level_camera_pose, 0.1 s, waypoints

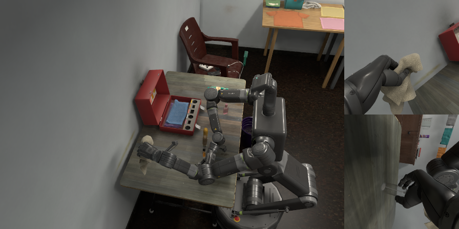R 113 1466 984, -77 61 -17, 20 -2 -98, 26, tips 15 26 124, 22 68 126, 4 67 125, -13 58 120, -27 62 109. L -194 1219 945, -31 85 44, 75 50 -43, 0, tips 35 -53 117, 17 -62 126, 5 -49 122, -12 -50 122, -27 -53 109. Base. Camera 2257, -3 71 71, 100 4 0
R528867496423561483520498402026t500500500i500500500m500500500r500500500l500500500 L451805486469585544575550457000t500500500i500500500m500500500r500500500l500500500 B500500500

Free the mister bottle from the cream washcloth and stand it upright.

R528867496422560483520498402012t504535486i498477492m501489496r500500499 L452802487464582545569556454000t487476484i503529488m500506497r500499500 B500499500
